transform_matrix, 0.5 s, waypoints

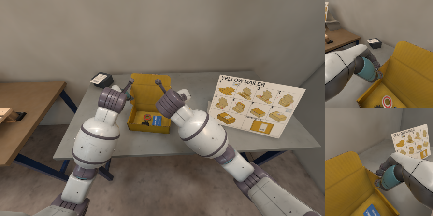R 659 -27 988, 50 31 -81, 51 -86 -1, 2, tips 24 46 153, 33 70 156, 6 67 153. L 665 221 988, 49 -33 -81, -55 -83 0, 3, tips 22 -46 153, 27 -71 156, 5 -68 153. Base. Head 3 49. Camera 158 4 1497, 65 4 -76, 6 -100 0
right matrix: 0.699 0.510 0.502 0.659 0.406 -0.860 0.309 -0.027 0.589 -0.012 -0.808 0.988; gripper: 0.002; thumb: 0.024 0.046 0.153; index: 0.033 0.070 0.156; middle: 0.006 0.067 0.153
left matrix: 0.673 -0.553 0.491 0.665 -0.445 -0.833 -0.328 0.221 0.591 0.002 -0.807 0.988; gripper: 0.003; thumb: 0.022 -0.046 0.153; index: 0.027 -0.071 0.156; middle: 0.005 -0.068 0.153
base: 0.000 0.000 0.000
head: 0.060 0.859

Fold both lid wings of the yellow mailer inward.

right matrix: 0.697 0.515 0.499 0.660 0.411 -0.857 0.310 -0.026 0.588 -0.011 -0.809 0.987; gripper: 0.037; thumb: 0.022 0.029 0.153; index: 0.029 0.091 0.153; middle: 0.006 0.087 0.155
left matrix: 0.671 -0.561 0.484 0.666 -0.451 -0.828 -0.333 0.219 0.588 0.005 -0.809 0.986; gripper: 0.037; thumb: 0.021 -0.030 0.153; index: 0.030 -0.091 0.153; middle: 0.006 -0.087 0.155
